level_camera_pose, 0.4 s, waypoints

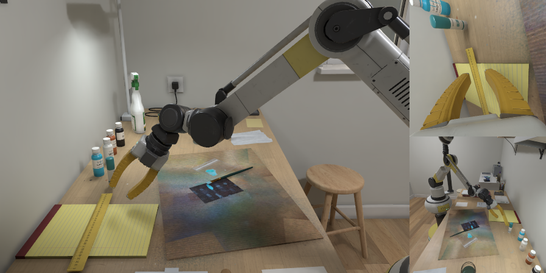R -232 462 787, -62 78 0, 78 62 0, 37. Camera 1287, 0 36 93, 100 1 0
R442616447438578500578562500037

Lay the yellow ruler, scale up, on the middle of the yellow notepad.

R450600447457590500590543499088
